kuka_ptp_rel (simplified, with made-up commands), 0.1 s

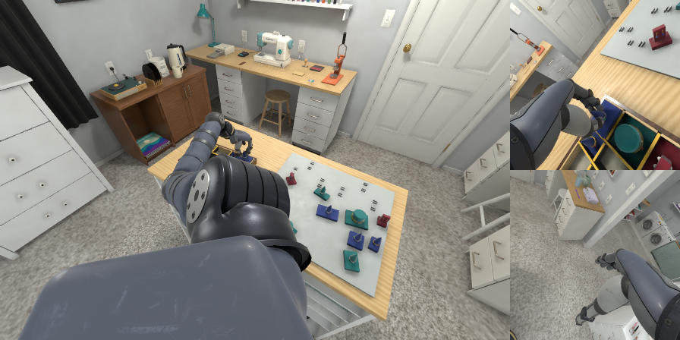R joints 103 39 -74 116 -107 98 -106, 496 -113 1293, 0 0 -100, 100 0 0, 96, tips 15 -12 123, 21 106 124, 4 106 125, -13 107 122, -28 104 102. L joints -34 38 73 69 71 -68 -49, 146 763 933, 1 -1 -100, -92 -39 -1, 9, tips 15 -34 124, 24 -57 125, 7 -59 125, -10 -42 56, -22 -42 51. Torso joints 829. Base. Head 79 46. Camera 65 79 1541, 13 68 -72, 98 -19 0

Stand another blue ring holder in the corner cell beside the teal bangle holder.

L: PTP_REL {A1 0.07, A2 0.00, A3 -0.07, A4 -0.12, A5 -0.01, A6 0.08, A7 -0.09}
L: GRIP(0.0)
